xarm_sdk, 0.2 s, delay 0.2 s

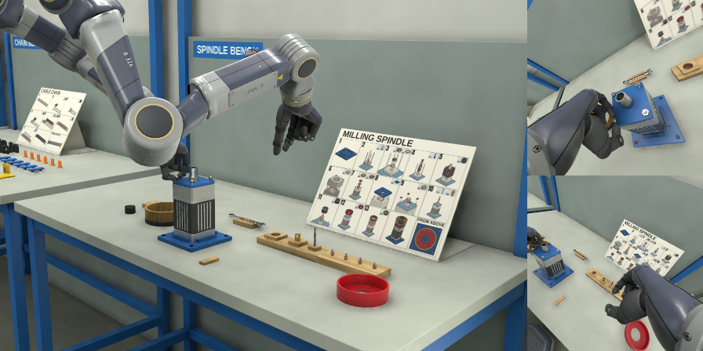R 464 -349 1152, -8 33 -94, 96 26 1, 12, tips 15 28 125, 15 66 125, 6 44 74, -10 40 66, -21 39 60. L 477 35 1010, 0 -1 -100, -96 -29 0, 6, tips 17 -32 106, 18 -62 108, 6 -45 63, -10 -43 56, -22 -42 51. Base. Camera -478 -1222 1382, 70 68 -22, 70 -71 1
right.set_servo_cartesian([464.3, -349.3, 1152.5, 179.6, -19.9, 105.3])
right.set_gripper_position(103)
right.move_thumb(15.0, 28.3, 124.6)
right.move_index(15.3, 66.1, 125.1)
right.move_middle(6.4, 43.9, 74.5)
right.move_ring(-9.6, 39.9, 65.7)
right.move_little(-21.5, 39.2, 59.5)
left.set_servo_cartesian([477.4, 35.0, 1010.0, -179.9, -0.4, -72.9])
left.set_gripper_position(55)
left.move_thumb(16.7, -32.2, 106.3)
left.move_index(18.1, -62.2, 107.9)
left.move_middle(6.3, -44.7, 63.1)
left.move_ring(-10.0, -42.9, 56.0)
left.move_little(-21.8, -41.6, 51.1)
base.move(0.0, 0.0, 0.0)

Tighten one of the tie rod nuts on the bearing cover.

right.set_servo_cartesian([464.6, -349.9, 1152.4, 179.6, -19.9, 105.4])
right.set_gripper_position(98)
right.move_thumb(15.0, 28.5, 124.7)
right.move_index(15.2, 65.8, 125.0)
right.move_middle(6.4, 44.0, 74.7)
right.move_ring(-9.6, 39.8, 65.7)
right.move_little(-20.9, 39.1, 59.2)
left.set_servo_cartesian([476.5, 32.5, 1009.8, -180.2, -0.3, -24.4])
left.set_gripper_position(0)
left.move_thumb(17.6, -37.3, 106.3)
left.move_index(18.0, -57.4, 108.0)
left.move_middle(6.3, -43.3, 74.8)
left.move_ring(-9.9, -40.2, 65.8)
left.move_little(-21.0, -39.2, 60.0)
